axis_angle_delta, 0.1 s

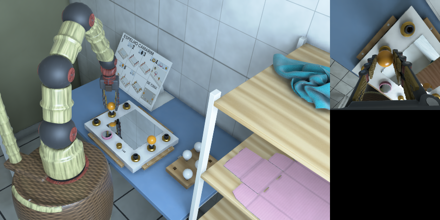R 544 95 104, 0 1 -100, 39 -92 0, 42. Base. Camera -645 -665 1307, 70 27 -66, 40 -92 5

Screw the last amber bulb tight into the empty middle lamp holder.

position: 0.0 -0.1 -0.1; rotation: -0.69 -0.18 0.70 0.4; gripper: 5.4
base: 0.0 0.0 0.0
